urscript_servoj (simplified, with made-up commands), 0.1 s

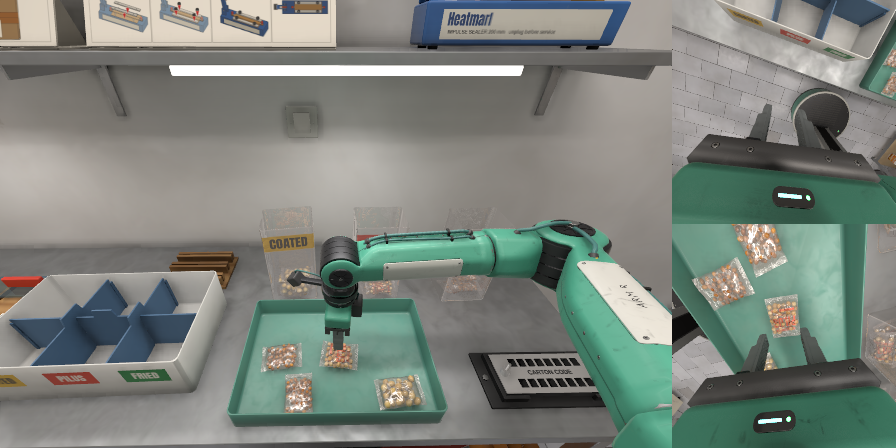R joints 82 31 -93 113 81 -86 6, 492 -73 905, 0 0 -100, 97 -24 0, 48. L joints 134 102 -100 133 102 -113 35, 329 471 1125, 15 0 -99, 2 -100 0, 36. Torso joints 630. Base. Head -9 34. Camera 141 -11 1439, 81 -12 -57, -15 -99 0
right: servoj([1.4386, 0.5359, -1.6243, 1.9662, 1.4163, -1.5043, 0.1092])
right: rq_move(145)
left: servoj([2.3355, 1.7727, -1.7439, 2.3192, 1.7876, -1.9655, 0.6185])
left: rq_move(172)
set_torso([0.630])
set_base([0.000, 0.000, 0.0000])
set_head([-0.1505, 0.6005])

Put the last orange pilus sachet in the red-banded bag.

right: servoj([1.3856, 0.5276, -1.6759, 1.9455, 1.3375, -1.4487, 0.1359])
left: servoj([2.3348, 1.7734, -1.7447, 2.3198, 1.7866, -1.9646, 0.6183])
set_base([0.000, 0.000, -0.0002])
